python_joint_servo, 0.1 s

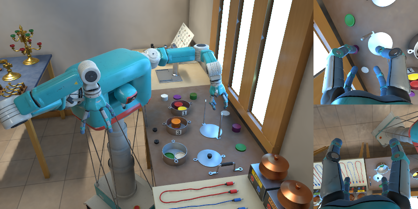R joints 91 86 -50 123 123 -107 -24, 315 -302 1163, 0 0 -100, 0 100 0, 126, tips 0 -73 123, 72 0 123, 0 72 123, -72 0 123. L joints 58 76 -48 113 -102 89 -57, 469 364 978, 24 6 -97, -24 -96 -12, 63, tips 0 38 123, 38 0 123, 0 -38 123, -38 0 123. Torso joints 438. Base. Camera 1047 -738 1761, -58 61 -54, 73 68 -3
right.servo_j([1.594, 1.499, -0.864, 2.155, 2.154, -1.868, -0.414])
right.gripper.move(0.126)
right.move_thumb(0.000, -0.073, 0.123)
right.move_index(0.072, 0.000, 0.123)
right.move_middle(0.000, 0.072, 0.123)
right.move_ring(-0.072, 0.000, 0.123)
left.servo_j([1.011, 1.326, -0.834, 1.965, -1.778, 1.545, -0.989])
left.gripper.move(0.063)
left.move_thumb(0.000, 0.038, 0.123)
left.move_index(0.038, 0.000, 0.123)
left.move_middle(0.000, -0.038, 0.123)
left.move_ring(-0.038, 0.000, 0.123)
torso.move(0.438)
base.move(0.000, 0.000, 0.000)

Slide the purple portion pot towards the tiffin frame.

right.servo_j([1.594, 1.500, -0.864, 2.156, 2.154, -1.867, -0.415])
left.servo_j([0.957, 1.332, -0.863, 1.889, -1.858, 1.503, -0.956])
left.move_thumb(0.000, 0.038, 0.124)
left.move_ring(-0.039, 0.000, 0.123)
